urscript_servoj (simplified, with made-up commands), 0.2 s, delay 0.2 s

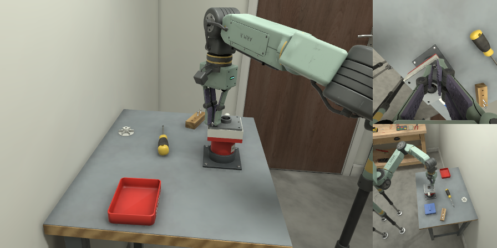R joints -44 112 76 109 65 95 -112, 647 -113 144, 0 1 -100, 69 -72 0, 8. Torso joints 584. Base. Camera 804 616 473, -10 -90 -43, -99 9 4
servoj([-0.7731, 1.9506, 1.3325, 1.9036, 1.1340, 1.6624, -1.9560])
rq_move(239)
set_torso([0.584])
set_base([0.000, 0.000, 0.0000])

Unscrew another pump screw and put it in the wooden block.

servoj([-0.7722, 1.9928, 1.3678, 1.8876, 1.1090, 1.6245, -2.7731])
rq_move(243)
set_base([0.000, 0.000, -0.0001])
